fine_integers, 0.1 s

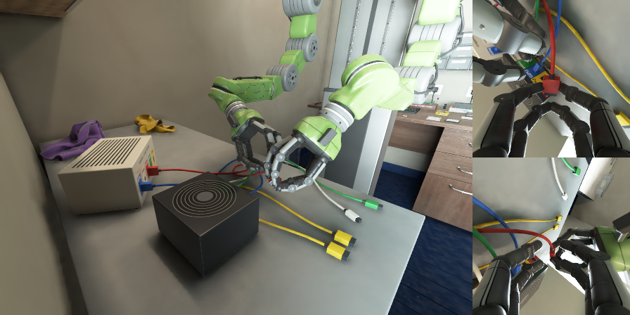R 549 37 109, 22 83 -52, -32 56 76, 27, tips 18 -21 146, 18 21 147, -18 22 146, -18 -21 147. L 594 103 100, 60 -31 -73, -41 67 -62, 18, tips 18 16 145, 18 -18 145, -18 -5 147, -18 4 147. Base. Camera 913 319 325, -62 -66 -41, -72 69 -2
54881,3674,10928,-2638,24539,13011,2658,1823,-2119,14640,1842,2139,14657,-1842,2163,14646,-1842,-2124,14681,59373,10315,9989,-8423,23911,-7248,1804,1794,1621,14549,1842,-1782,14519,-1842,-461,14660,-1842,436,14676,0,0,0

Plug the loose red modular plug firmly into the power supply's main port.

55035,4109,10648,-2622,24523,12988,2709,1823,-2126,14638,1842,2192,14651,-1842,2172,14642,-1842,-2104,14674,59489,10062,10107,-8156,23763,-7538,307,1894,-79,13849,1842,718,13419,-1842,2239,12960,-1842,-2364,12975,8,-2,0
